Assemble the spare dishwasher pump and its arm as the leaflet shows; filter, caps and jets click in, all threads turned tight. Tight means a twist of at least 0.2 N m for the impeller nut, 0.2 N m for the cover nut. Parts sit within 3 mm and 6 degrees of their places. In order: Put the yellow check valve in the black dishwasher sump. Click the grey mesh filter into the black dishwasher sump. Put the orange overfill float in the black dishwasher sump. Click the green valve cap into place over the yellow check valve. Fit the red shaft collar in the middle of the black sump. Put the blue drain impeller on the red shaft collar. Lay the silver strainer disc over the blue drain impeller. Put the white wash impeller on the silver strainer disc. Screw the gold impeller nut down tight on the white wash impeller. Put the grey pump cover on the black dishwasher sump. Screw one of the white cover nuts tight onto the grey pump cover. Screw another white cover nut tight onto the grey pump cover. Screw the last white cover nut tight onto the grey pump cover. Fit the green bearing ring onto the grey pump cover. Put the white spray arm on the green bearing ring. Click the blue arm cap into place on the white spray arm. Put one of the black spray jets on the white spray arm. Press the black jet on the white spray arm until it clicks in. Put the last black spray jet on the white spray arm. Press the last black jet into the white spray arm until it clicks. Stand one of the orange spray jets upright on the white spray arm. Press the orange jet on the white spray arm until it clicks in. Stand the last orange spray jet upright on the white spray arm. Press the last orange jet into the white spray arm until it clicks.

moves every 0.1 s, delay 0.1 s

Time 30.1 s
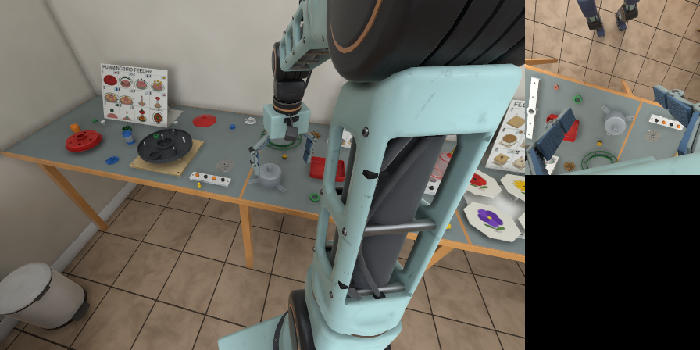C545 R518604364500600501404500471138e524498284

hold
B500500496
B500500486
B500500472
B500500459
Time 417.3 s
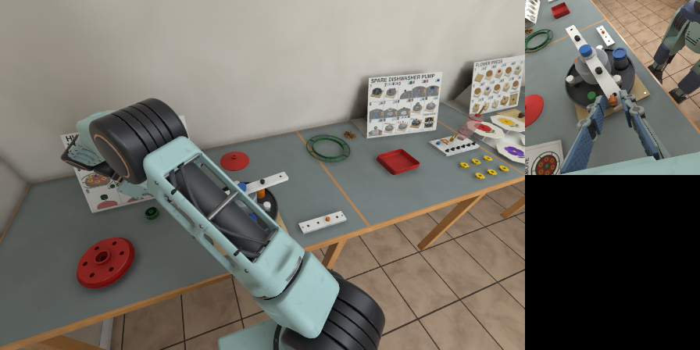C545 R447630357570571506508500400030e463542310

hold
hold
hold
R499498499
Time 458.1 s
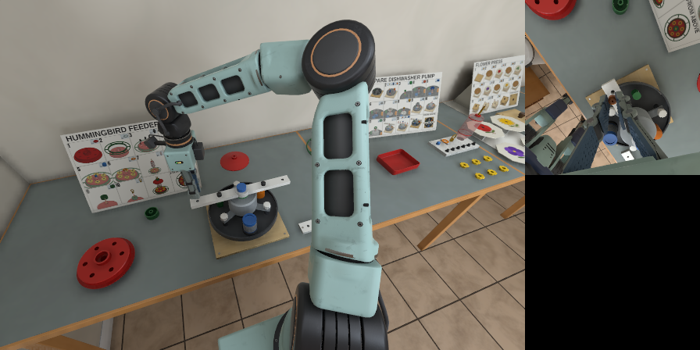C545 R453624361500600500494500600014e531526330

R500500500
hold
R500501500
R500505500
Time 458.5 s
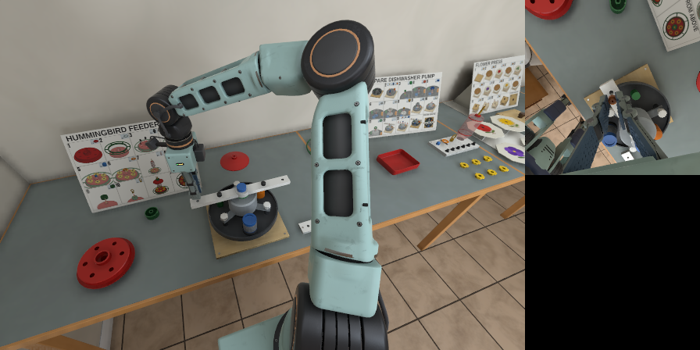C545 R454625361500600500494500600014e531526330

R500509500
R500510500
R500509500
R500508500
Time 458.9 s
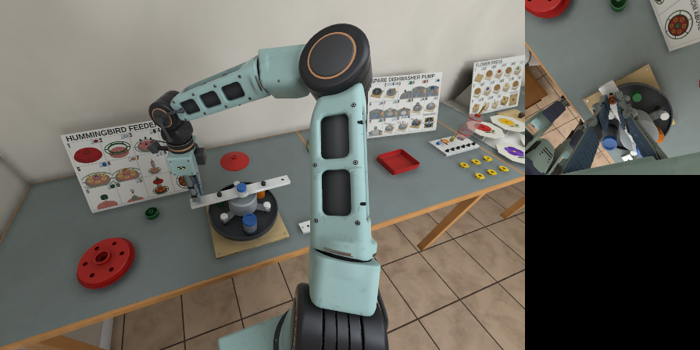C545 R454629361500600500495500600014e530527331

R500507500
hold
hold
hold
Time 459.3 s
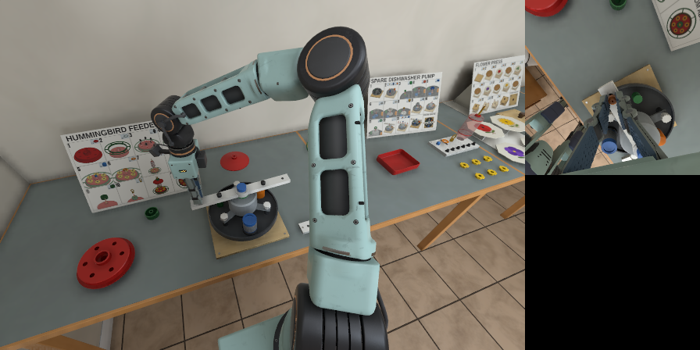C545 R454631361500600500494500600014e530528332

R499500499
R498500499
R497500499
hold
R499501500
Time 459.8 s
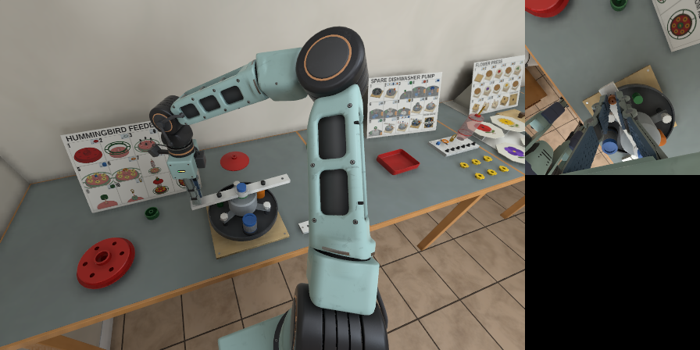C545 R453631361500600500494500600014e529529332

hold
hold
hold
R499498499
R499496499499500500510
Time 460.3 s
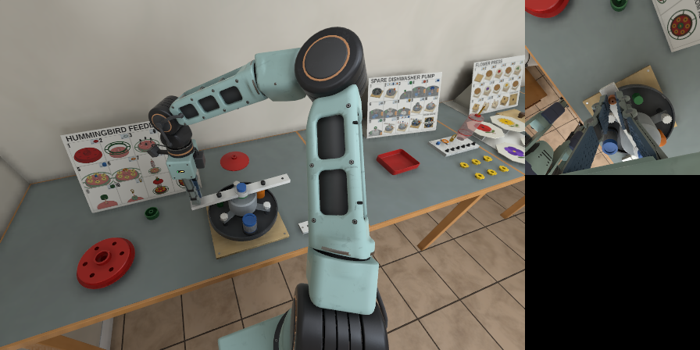C545 R453631361500600500494500600014e529529333

R499496500
R500499501500500500500
hold
hold
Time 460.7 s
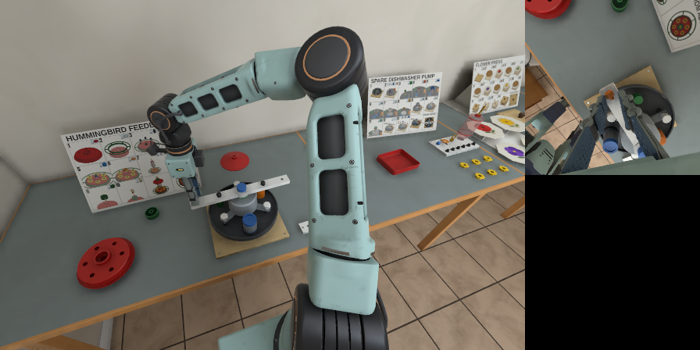C545 R452630361500600500494500600025e529528332

R500500500500500500490
hold
hold
hold
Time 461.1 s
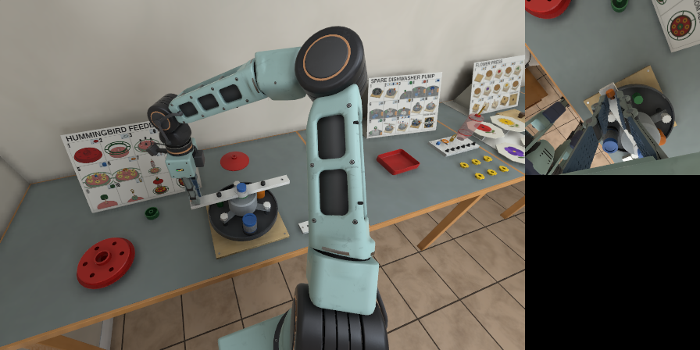C545 R452630361500600500494500600016e529528332

hold
R500500500500500500515
hold
hold
hold
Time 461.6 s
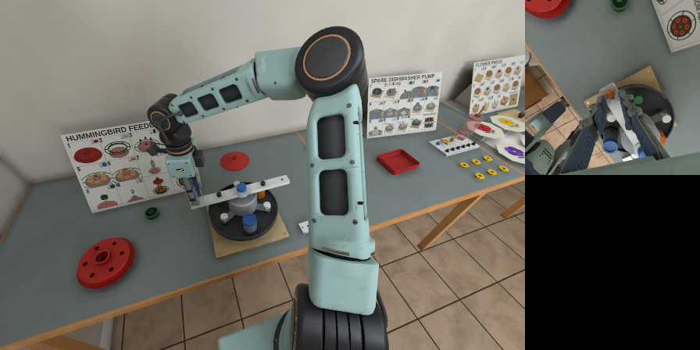C545 R452630361500600500494500600031e529528332

R500496500
R500490500
R499486500500499498500
R497484499501498493500
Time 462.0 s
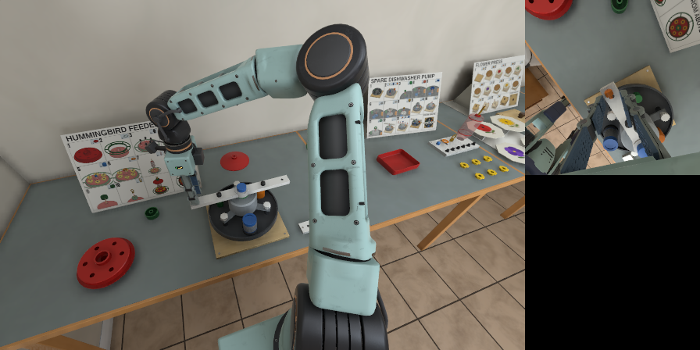C545 R452627361500600500494500600031e529528332

R494487498501497489500
R492492498501497485500
R491495498502496483500
R491496498503496483500
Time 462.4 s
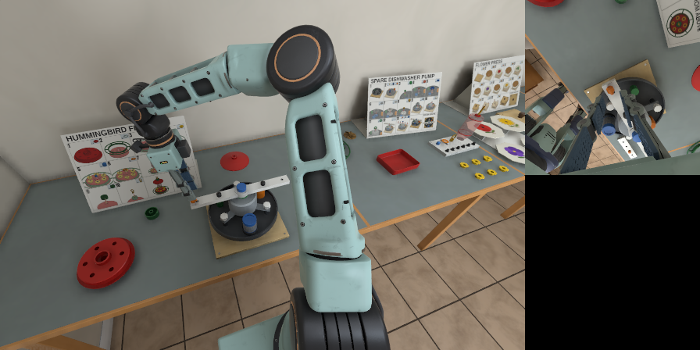C545 R450622360518598501490501599031e519528331

R492497498503496483500
R492497499503495483500
R491498498503495484500
R490498498504496484500
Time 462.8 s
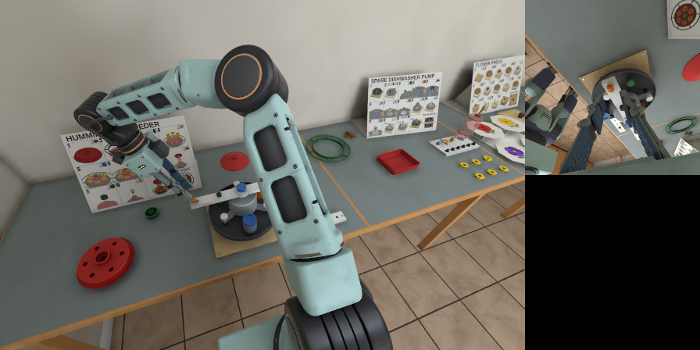C545 R446620359542590506483501599031e500533331

R491499498504496483500
R491501498504495483500e457519486
R492505498504495485500e461516484
R494508498504497489500e471514487
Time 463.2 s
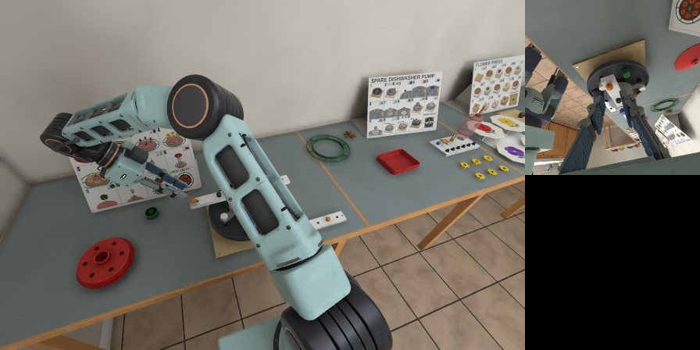C545 R442620358563577514478501597031e482541328

R497508499503498493500e481511492
R499505500
hold
hold
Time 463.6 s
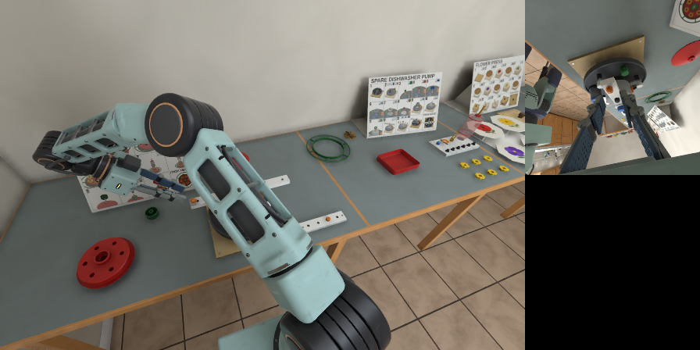C545 R441622358569570517475500597031e473546324

hold
R503506499500501500500e500497498
R508512499e500495496
R510513500500501500500e503495498
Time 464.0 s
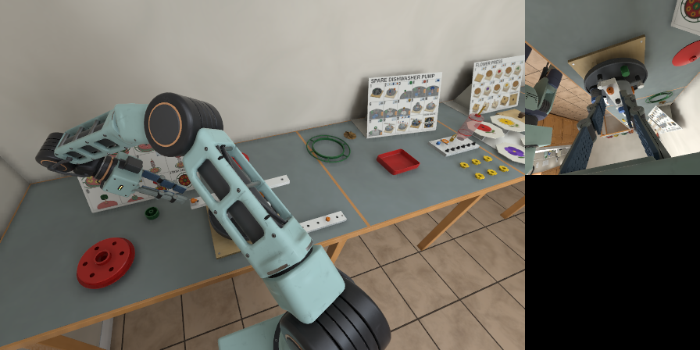C545 R442624358569571517476500597031e473546324

R511512501e505497502
R510511502e506499505
R508509502
R505506501
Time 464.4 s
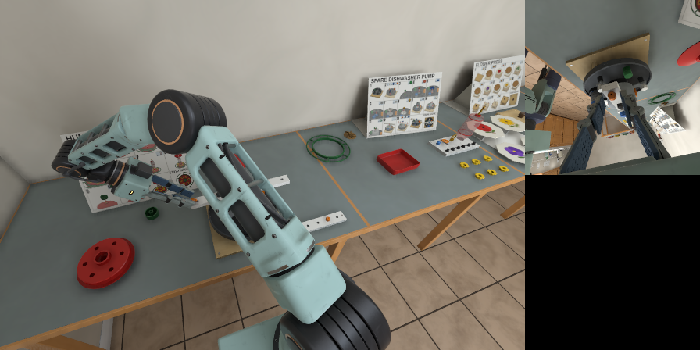C545 R446630358569570516477500597031e474544324

hold
hold
R500499500500500500469
hold
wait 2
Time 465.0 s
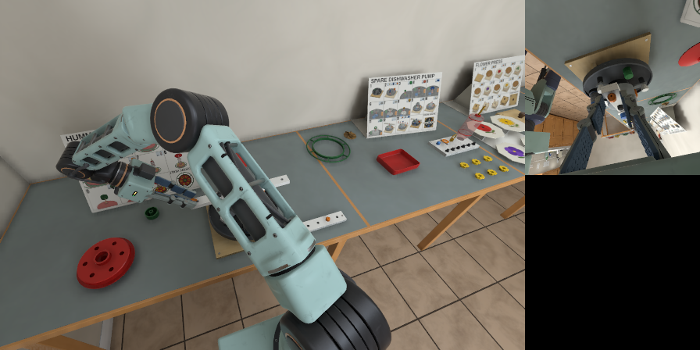C545 R447630358569571516477500597031e475544325

hold
hold
hold
hold
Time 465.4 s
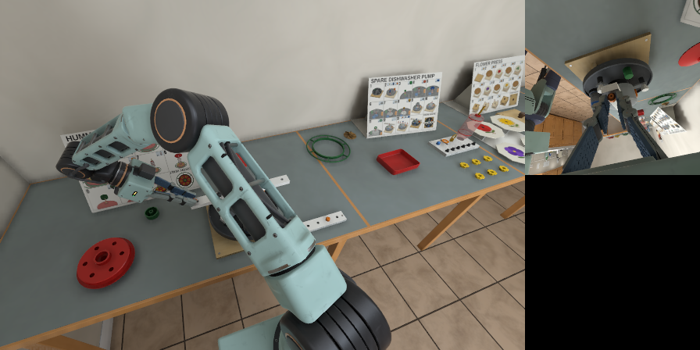C545 R447630358569571516477500597015e475544325

hold
hold
R500499500500500501500
R499493499500500502500
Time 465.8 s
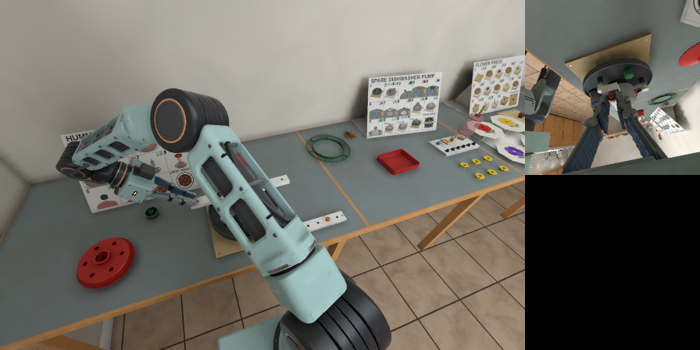C545 R447630358569571516477500597014e475544325

R498486498499500504500
R496489493497500509500
R494496489496500515500
R494502487495500518500
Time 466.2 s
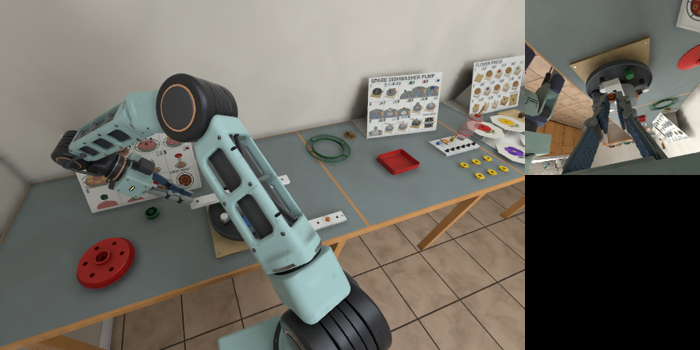C545 R446626356561578515476500597014e479539325

R493505487495501518500
R493508486494501518500
R493509487494500518500
R493509487495500519500
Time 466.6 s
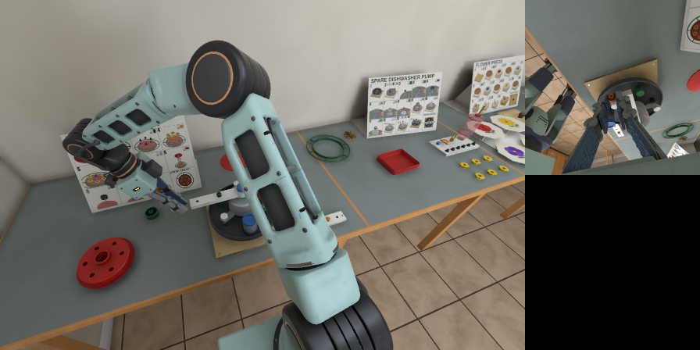C545 R443629351538592509476500597014e492530325

R493509486495500519500
R493510487495500518500
R493511487494500518500
R492512487494500519500
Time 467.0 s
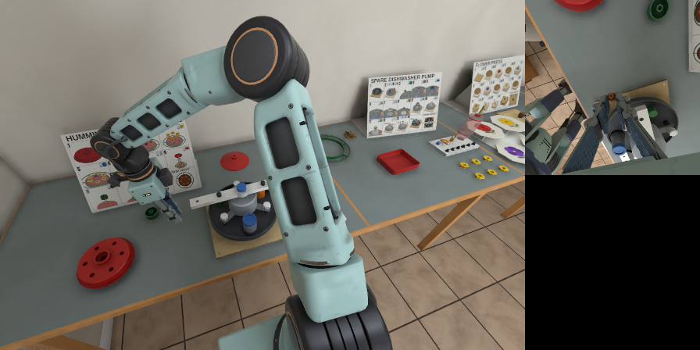C545 R439633345511599503476499597014e505524325

R493512487494500519500
R493513487494500519500
R493514487495500518500
R493515487495500518500
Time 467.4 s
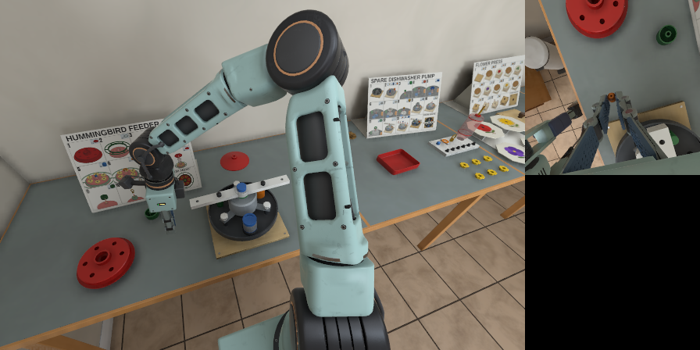C545 R436639339483598496476500597014e519523327

R493516486495500519500
R493516487495500519500
R493518487494500518500
R493522487494499518500
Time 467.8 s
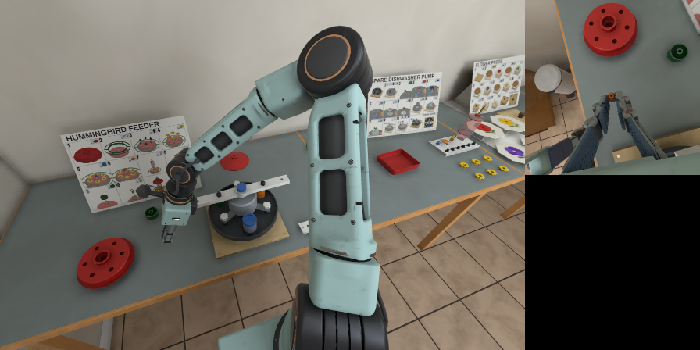C545 R433646333457589489476500597014e530528332

R493526488495500518500
R494532488496500516500
R495536489496500514500
R497532493497500509500
